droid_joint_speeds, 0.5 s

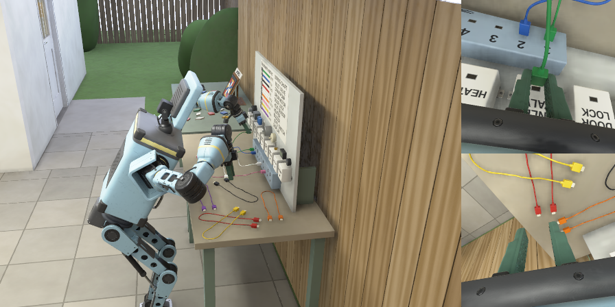R joints 147 66 -80 122 -73 110 -105, 405 -322 252, 20 -6 -98, 30 95 1, 30. L joints 149 61 -110 96 -92 70 -145, 612 390 183, 50 0 -86, 0 100 0, 19. Torso joints 375. Base. Camera 134 -2100 1160, 14 90 -41, 99 -15 0

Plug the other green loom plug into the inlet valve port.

[0.00, 0.00, 0.00, 0.00, 0.00, 0.00, 0.00, 0.73, -0.03, -0.03, 0.00, -0.07, 0.01, -0.02, -0.04, 1.00, 0.000, 0.000, 0.000, 0.000]
